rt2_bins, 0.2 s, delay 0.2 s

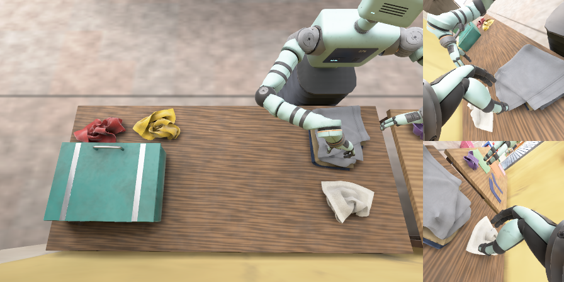R 577 -107 217, 18 5 -98, 21 97 9, 52, tips 12 7 104, 18 71 105, 3 72 105. L 465 120 247, -1 7 -100, -14 99 8, 53, tips 12 -7 105, 18 -72 105, 3 -72 105. Base. Camera 848 -619 1135, -33 -1 -94, -1 100 -1

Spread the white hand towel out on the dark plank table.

0 129 129 129 127 129 127 91 128 128 128 128 128 128 128 128 128 133 135 128 124 129 129 88 128 128 128 128 128 128 128 128 128 128 128 128
